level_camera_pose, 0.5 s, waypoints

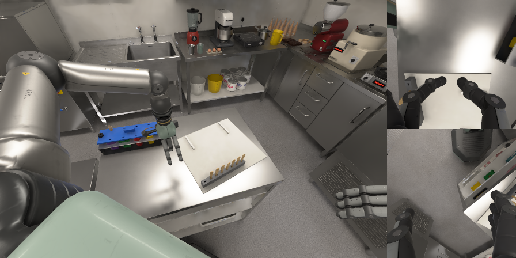R 414 383 82, 0 100 0, -90 0 43, 126, tips 0 -75 145, 23 74 147, 0 74 147, -23 74 147. L -114 573 425, 1 100 -7, -39 7 92, 17, tips 0 19 145, 23 -102 129, 0 -16 146, -23 -103 129. Base. Head 25 47. Camera 750, 0 74 68, 100 0 0
R603596270500600500410500543126t500500500i500500500m500500500r500500500 L472643356501600493461507592017t500500500i500500500m500500500r500500500 B500500500 E500500

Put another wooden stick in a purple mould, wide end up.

R604596270500600500410500543126 L515645336502600493453507588017m500501500 E499500
